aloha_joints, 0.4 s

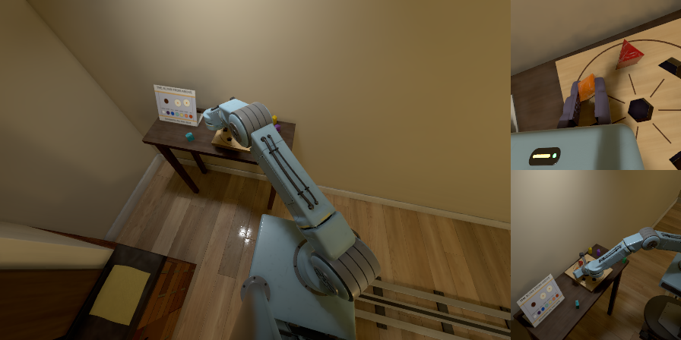R joints -47 67 2 64 -86 50 -83, 643 469 53, 75 -11 -65, -15 -99 0, 19. Torso joints 508. Camera 5 200 698, 48 11 -87, 23 -97 0
[-0.821, 1.171, 0.043, 1.115, -1.506, 0.881, -1.448, 0.27, 0.508]

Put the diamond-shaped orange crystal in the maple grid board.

[-0.823, 1.189, 0.038, 1.107, -1.511, 0.873, -1.433, 0.15, 0.508]
